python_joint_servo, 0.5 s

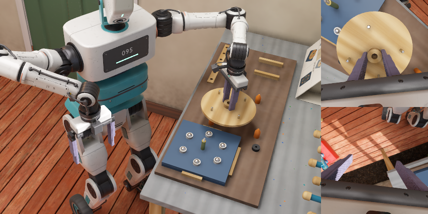R joints -22 128 28 125 120 -71 47, 350 -280 181, 0 0 -100, 0 100 0, 128. L joints 92 63 -82 110 -86 99 -58, 422 305 143, 0 1 -100, -96 27 0, 41. Torso joints 363. Base. Camera 1240 -733 1312, -56 47 -68, 61 79 4
right.servo_j([-0.385, 2.239, 0.496, 2.186, 2.099, -1.247, 0.821])
right.gripper.move(0.128)
left.servo_j([1.598, 1.103, -1.429, 1.927, -1.504, 1.727, -1.020])
left.gripper.move(0.041)
torso.move(0.363)
base.move(0.000, 0.000, 0.000)

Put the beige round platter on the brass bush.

right.servo_j([-0.382, 2.237, 0.497, 2.185, 2.101, -1.250, 0.819])
left.servo_j([1.633, 0.737, -1.445, 1.767, -1.495, 1.726, -0.812])
left.gripper.move(0.032)
torso.move(0.362)
